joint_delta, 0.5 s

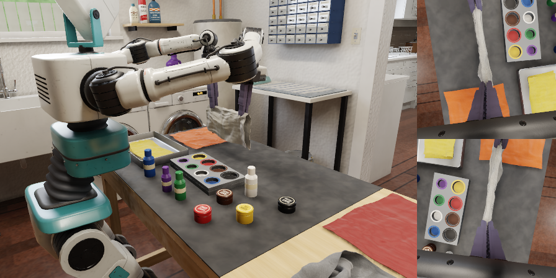R joints 104 37 -90 78 -74 98 -44, 523 -198 188, -5 11 -99, 100 -5 -5, 2. L joints 104 5 -91 56 -70 92 -40, 535 -16 188, -6 -17 -98, -100 5 5, 2. Torso joints 320. Base. Camera -216 -977 448, 57 76 -31, 79 -61 -3

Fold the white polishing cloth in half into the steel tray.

R518454493541543497590502 L511612509641520526538503 B500500500
